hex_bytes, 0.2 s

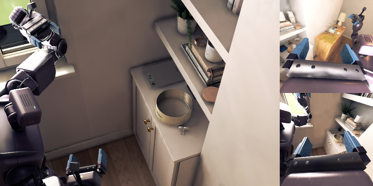R -160 1060 580, 3 7 100, 94 -35 0, 94. L -365 1027 1116, 78 9 -62, -62 1 -78, 94. Camera 2424, 1 78 63, 100 -1 0

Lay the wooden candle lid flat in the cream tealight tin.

80080080080080080000094784F93474C72F733000
